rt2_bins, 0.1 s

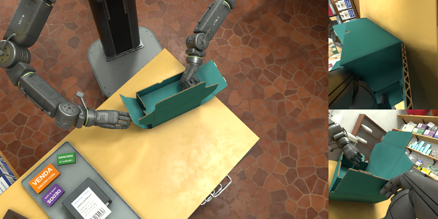R 534 -192 88, -2 46 -89, 51 77 39, 48, tips 13 9 104, 18 70 105, 3 70 105, -11 70 102, -23 72 92. L 548 105 35, 88 9 -46, -10 100 0, 0, tips 14 -33 91, 16 -44 91, 6 -38 52, -9 -36 47, -18 -35 42. Base. Camera 940 -221 1184, -31 16 -94, 42 91 1

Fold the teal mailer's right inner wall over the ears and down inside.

0 129 133 130 130 122 141 103 128 128 128 128 128 128 128 128 128 128 128 128 128 128 128 128 128 128 128 128 128 255 128 128 128 128 128 128 128 128 128 128 128 128 128 128 128 128 128 128
